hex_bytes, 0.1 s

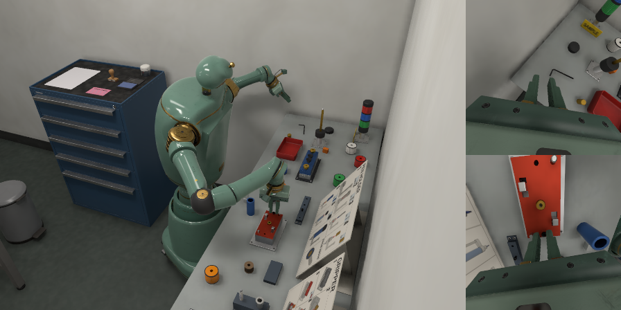R 123 1082 1105, 0 100 0, -97 0 26, 13. L 265 1007 1890, 65 76 3, 6 -1 -100, 19. Base. Camera 1157, -2 59 81, 100 4 0

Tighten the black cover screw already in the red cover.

8027FB8017FB800577E0E800800800800800800D48800800800
